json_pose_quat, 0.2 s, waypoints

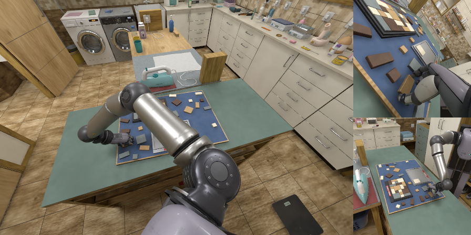R 477 -169 24, 0 0 -100, -62 -79 0, 32, tips 12 8 105, 13 69 106, 5 37 62, -8 34 56. Base. Head -57 52. Camera 92 -64 633, 34 -51 -79, -84 -55 0
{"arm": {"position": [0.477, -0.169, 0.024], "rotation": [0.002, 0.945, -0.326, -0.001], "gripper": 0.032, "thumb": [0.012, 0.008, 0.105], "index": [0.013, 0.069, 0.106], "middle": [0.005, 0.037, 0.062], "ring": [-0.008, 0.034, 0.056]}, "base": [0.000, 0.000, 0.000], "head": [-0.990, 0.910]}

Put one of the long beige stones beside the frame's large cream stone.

{"arm": {"position": [0.477, -0.169, 0.026], "gripper": 0.016, "thumb": [0.013, 0.019, 0.104], "index": [0.014, 0.058, 0.105], "middle": [0.005, 0.037, 0.060], "ring": [-0.008, 0.034, 0.053]}}
